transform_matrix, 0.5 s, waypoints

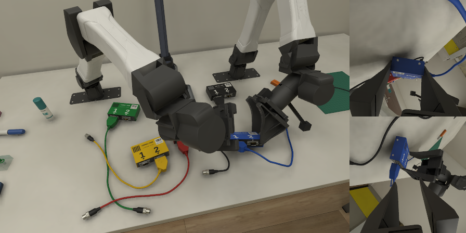R 429 77 114, -16 85 -50, -83 17 54, 44. L 413 215 33, 26 -74 -63, 82 -18 55, 60. Camera 706 -84 499, -67 11 -73, 19 98 -3
right matrix: -0.542 -0.825 -0.158 0.429 -0.501 0.167 0.849 0.077 -0.674 0.539 -0.504 0.114; gripper: 0.044
left matrix: 0.514 0.818 0.259 0.413 0.654 -0.178 -0.735 0.215 -0.555 0.547 -0.626 0.033; gripper: 0.060

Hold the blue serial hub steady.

right matrix: -0.541 -0.826 -0.157 0.426 -0.501 0.167 0.849 0.089 -0.675 0.539 -0.504 0.099
left matrix: 0.682 0.584 0.440 0.404 0.614 -0.131 -0.778 0.217 -0.397 0.801 -0.448 0.036; gripper: 0.050
